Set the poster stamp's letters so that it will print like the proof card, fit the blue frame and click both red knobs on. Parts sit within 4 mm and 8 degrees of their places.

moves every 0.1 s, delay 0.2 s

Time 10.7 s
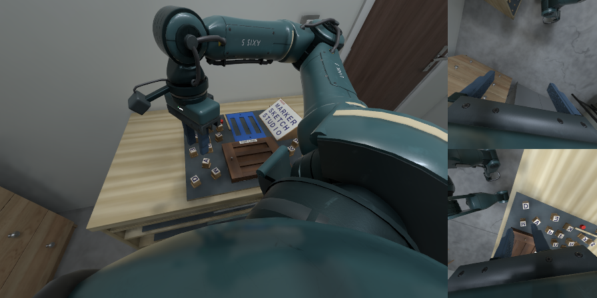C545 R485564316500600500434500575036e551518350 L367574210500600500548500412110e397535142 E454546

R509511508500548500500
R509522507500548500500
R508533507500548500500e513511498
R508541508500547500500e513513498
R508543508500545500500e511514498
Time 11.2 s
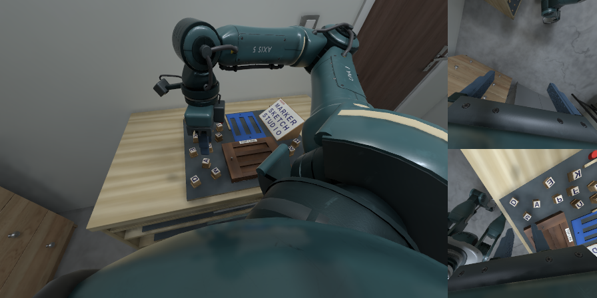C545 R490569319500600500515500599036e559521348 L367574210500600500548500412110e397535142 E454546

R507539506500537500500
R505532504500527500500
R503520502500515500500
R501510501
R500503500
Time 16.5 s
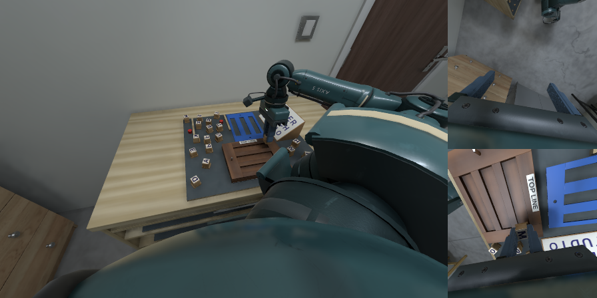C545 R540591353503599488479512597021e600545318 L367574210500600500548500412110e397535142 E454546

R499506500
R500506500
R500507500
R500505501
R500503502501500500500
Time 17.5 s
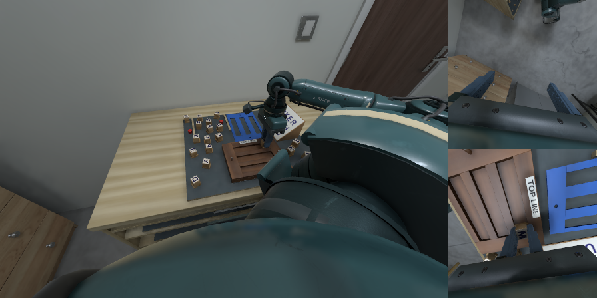C545 R538597352499600497480503598021e602545315 L367574210500600500548500412110e397535142 E454546

hold
R501501501500500500500
hold
R501501501500500500510
hold
hold
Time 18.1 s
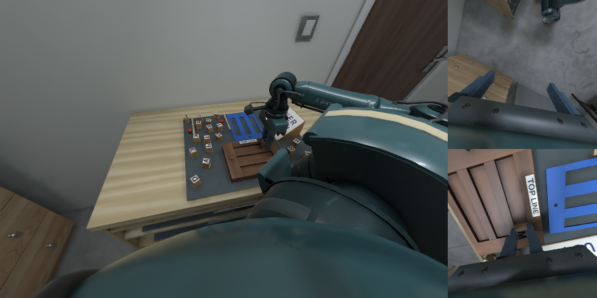C545 R539597352498600498479501598021e603547313 L367574210500600500548500412110e398535142 E454546

hold
hold
hold
R500496500500500500505
R500491499
R499484499
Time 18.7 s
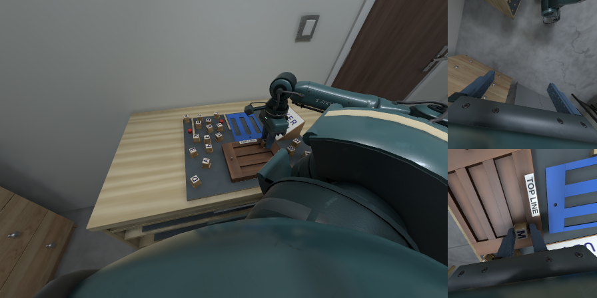C545 R539597353498600498479501598035e603547312 L367574210500600500548500412110e397535142 E454546

R496480499500498500500
R485484494500491500500
R471492489500482500500
R454497484501472499500
R442499480501464499500
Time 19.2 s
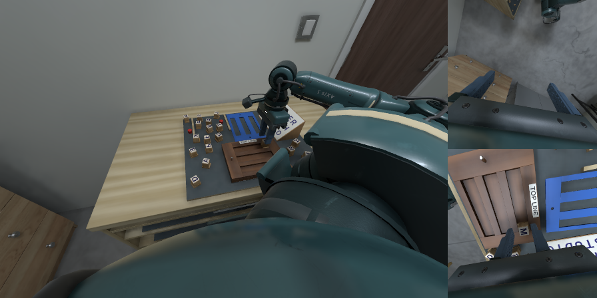C545 R535590351498600499471501596036e602546315 L367574210500600500548500412110e397535142 E454546

R437500477501461499500
R436500476501460500500
R436502476500460500500e440474543
R438504477500462500500e436476537
R448507482501469500500e443484527
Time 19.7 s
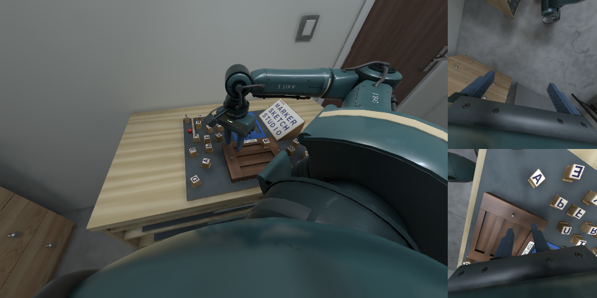C545 R505589340500600500418500558036e583536337 L367574210500600500548500412110e397535142 E454546

R462511485500477501500e457492516
R478510493500487501500 L501500500
R491506498500495501500
R498503500500499501500
hold
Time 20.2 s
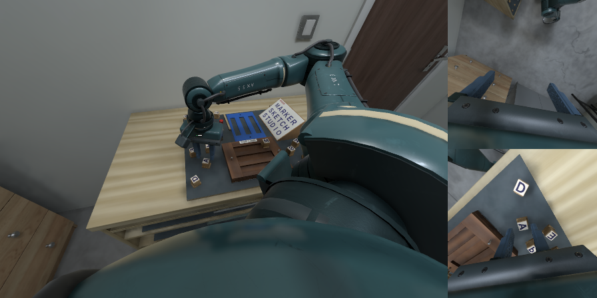C545 R485594333501600500402501518036e557528350 L367574210500600500548500412110e398535142 E454546

hold
hold
hold
R501506500
R501513500
R501516500
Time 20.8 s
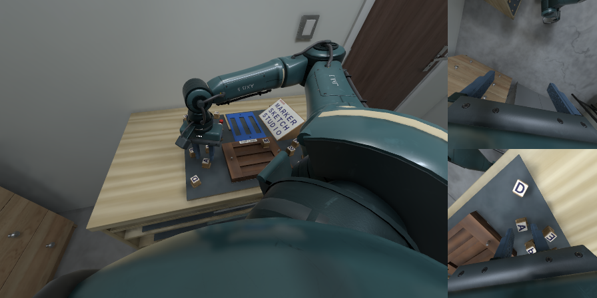C545 R485594333500600500402500518036e557528350 L367574210500600500548500412110e397535142 E454546

R500516500
R499512500
R500508500
hold
hold
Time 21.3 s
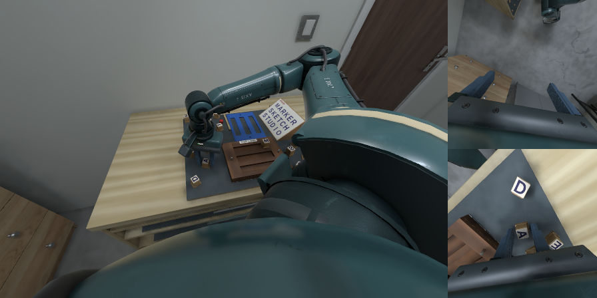C545 R485601332500600500402500518036e556530350 L367574210500600500548500412110e397535142 E454546

hold
R500500500500500500464
hold
hold
hold
hold
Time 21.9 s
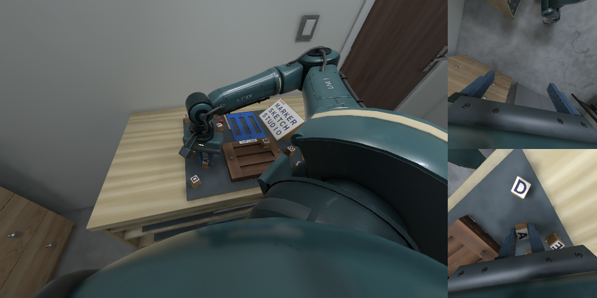C545 R485602332500600500402500518022e556531350 L367574210500600500548500412110e397535142 E454546

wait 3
R500496500
R502491501500502500500
R511480505500508499500
R524472509500516498500
R539472515499527498500
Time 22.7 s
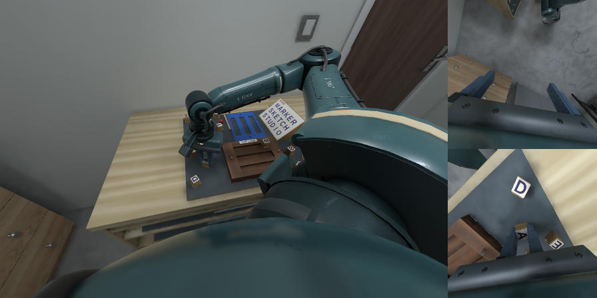C545 R485600333500600500402500519021e557530350 L367574210500600500548500412110e397535142 E454546

R551478520498535497500
R558487523497540496500
R559496523497542496500
R559501523496542497500
R556504522496540497500
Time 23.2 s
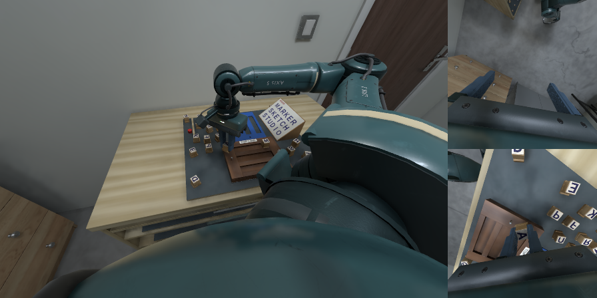C545 R506588341503600496423505564021e579534340 L367574210500600500548500412110e397535142 E454546

R545507517497532498500e525516471
R531508512498522498500e516513480
R517506507499512499500
R506504503
hold
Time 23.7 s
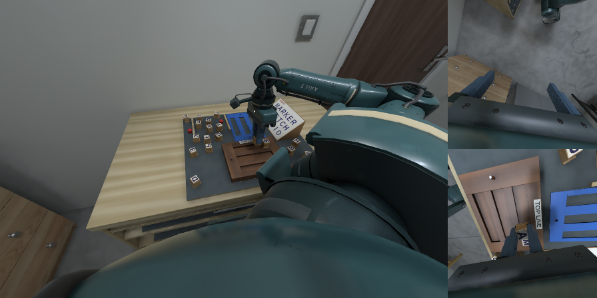C545 R531591350502599488475512596021e596543323 L367574210500600500548500412110e397535142 E454546

hold
R500500500
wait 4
R501503501500501500500
R503507501
R502509501
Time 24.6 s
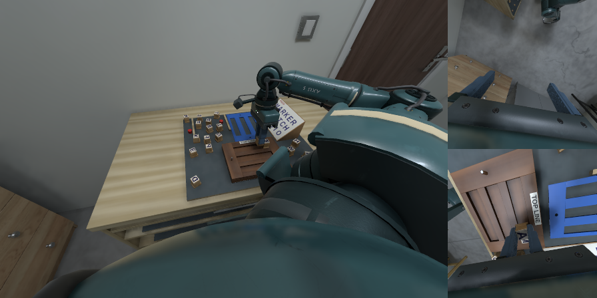C545 R532592351502599488479512597021e597543322 L367574210500600500548500412110e397535142 E454546

R501508500499500500500
R500505501
R500503502501500500500
R499503501506500501500
R500504500511500502500
